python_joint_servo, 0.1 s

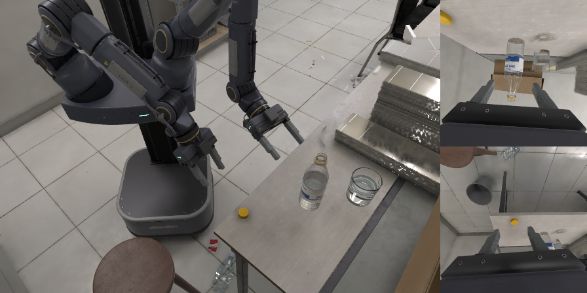R joints -51 70 -2 74 -26 23 19, 456 292 124, 31 39 -86, -78 63 0, 60. L joints 35 33 -17 132 -13 -66 -4, 403 508 153, 76 53 -37, -57 82 0, 83. Torso joints 516. Camera 982 340 824, -67 -2 -75, 3 100 -6
right.servo_j([-0.882, 1.221, -0.029, 1.297, -0.452, 0.394, 0.324])
right.gripper.move(0.060)
left.servo_j([0.614, 0.568, -0.295, 2.303, -0.219, -1.147, -0.069])
left.gripper.move(0.083)
torso.move(0.516)

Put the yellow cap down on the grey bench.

finish()
